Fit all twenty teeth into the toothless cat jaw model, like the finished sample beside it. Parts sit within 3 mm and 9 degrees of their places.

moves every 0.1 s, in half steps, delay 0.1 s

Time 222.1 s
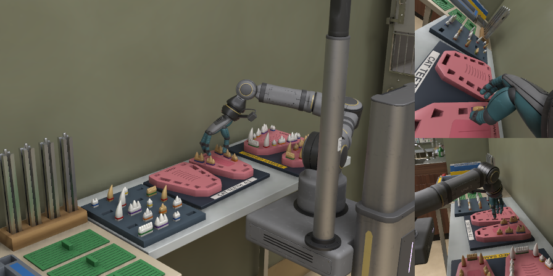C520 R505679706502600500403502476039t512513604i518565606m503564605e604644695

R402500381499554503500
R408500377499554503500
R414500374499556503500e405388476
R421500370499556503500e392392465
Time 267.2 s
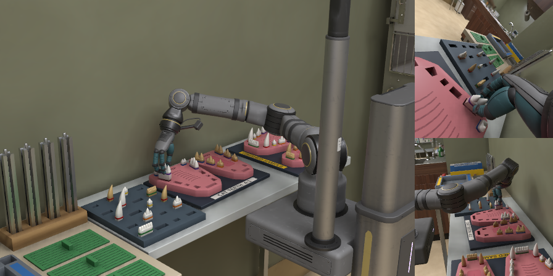C520 R467684683500600499448499414012t513525605i518549606m504550605e555649697

R500514500
R500514500
R500514500
R501512502
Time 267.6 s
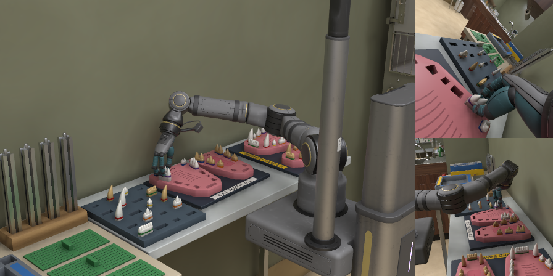C520 R467686683500600499448499415012t514525605i518549606m503550605e555650698

R501512502
R501512502
R501512502
hold
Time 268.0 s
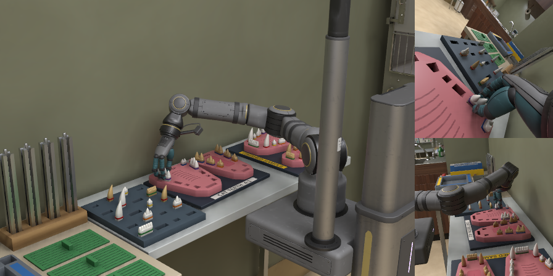C520 R467688683500600499448499415012t514525605i518549606m503550605e555651698

hold
hold
hold
hold
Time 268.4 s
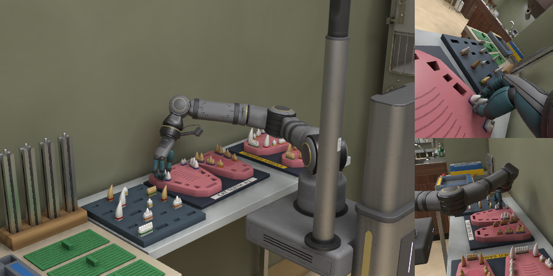C520 R467689683499600499448499415012t514525605i518549606m503550605e555651698

Rt501506498i499495498
Rt500502500i500498500m500499500
R500498500t500499500i500501500m500501500
R500496500t500499500i500501500m500502500
Rt500498500i500502500m500502500
R502492499t500498500i500503500m500503500
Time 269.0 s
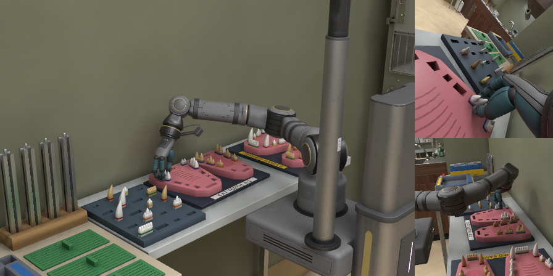C520 R467689683500600499448499415015t513523605i518550606m503551605e555651698

R502484499t500495500i500507500m500506500
R503472501500502500500t500490500i500513499m500511500e500496500
R500450500500506500500t500490500i500513499m500512500
R502430499500512500500t500494500m501509500
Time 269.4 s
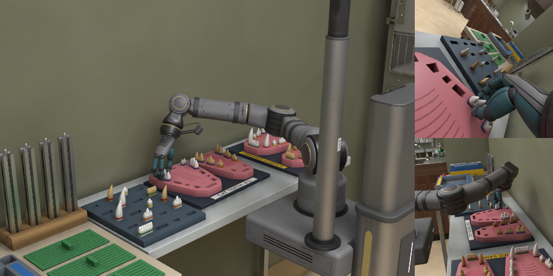C520 R467687683500600499448499415026t513519605i518557606m503557605e555650698

R503430494499526498500
R503444489500542500500
R504466484498556501500
R506482478498566501500e558472513
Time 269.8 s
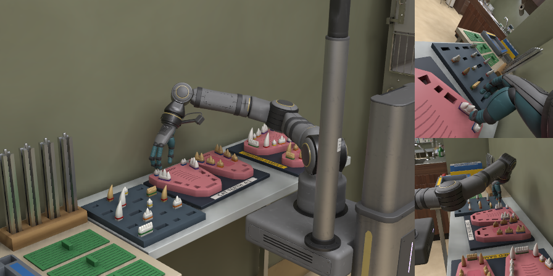C520 R467677682500600499439499421041t513513605i518566605m504566605e557646698

R507492475498572501500
R507496473500574500500
R506498474500574500500
R506500474499574498500e537432488
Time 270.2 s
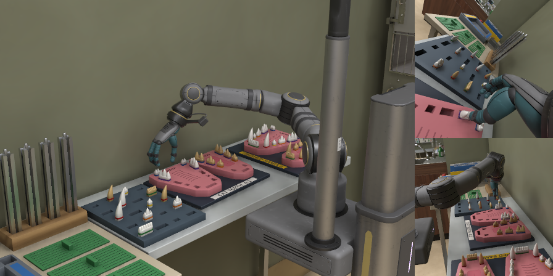C520 R468675679500600500415499447041t513513605i518566605m504566605e566640699

R506500474498574501500e528426481
R507500473498574501500e519420473
R507498473498574501500
R506500474498574501500
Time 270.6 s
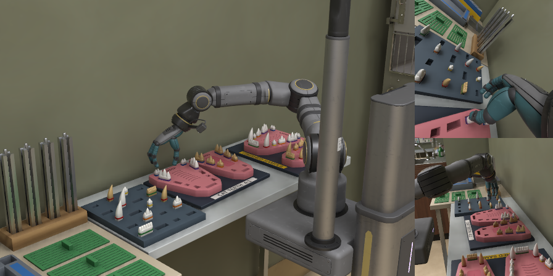C520 R468675675500600500401500484041t513513605i518566605m504566605e571629697

R506500474498574501500
R506500474500574500500e476422447
R506498474500576500500e469432446
R506498474500576500500
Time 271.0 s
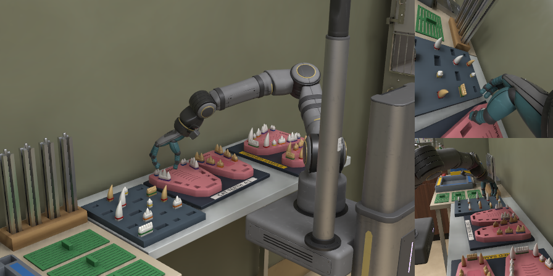C520 R469675671500600500402500522041t513513605i518566605m504566605e570616690

R506498478500574500500
R504498479500570500500
R503496485500558500500
R501496490500542500500
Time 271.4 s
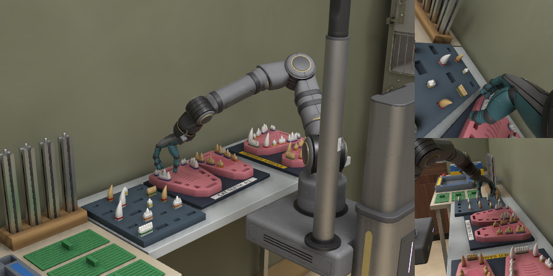C520 R470675667500600500418500557041t513513605i518566605m504566605e564608682

R501498495500526500500
hold
hold
hold
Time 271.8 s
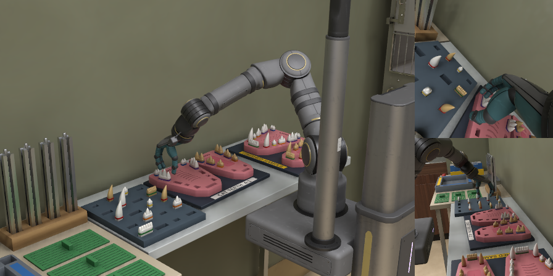C520 R470675665500600500430500571041t513513605i518566605m504566605e560605678

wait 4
R501500502
R501502502
hold
hold
hold
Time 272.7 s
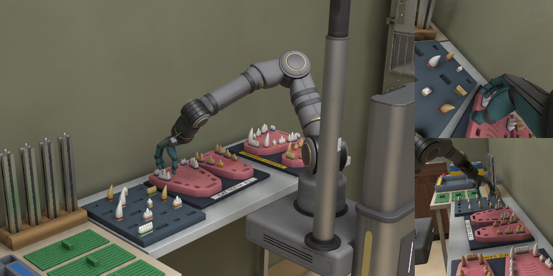C520 R470675665500600500430500572041t513513605i518566605m504566605e560605678

hold
B496502500
B485507500
B470514500
B459519500
